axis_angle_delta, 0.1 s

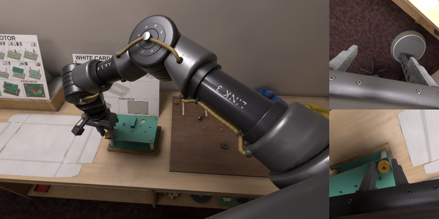R 525 94 114, 0 0 -100, 52 85 0, 32. L 295 459 312, 0 0 -100, 0 -100 0, 110. Base. Head -17 48. Camera 125 -22 652, 64 -19 -75, -29 -96 0

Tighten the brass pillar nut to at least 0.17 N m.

right position: 0.0 0.0 0.0; gripper: 1.8
base: 0.0 0.0 0.0
head: -0.1 0.0
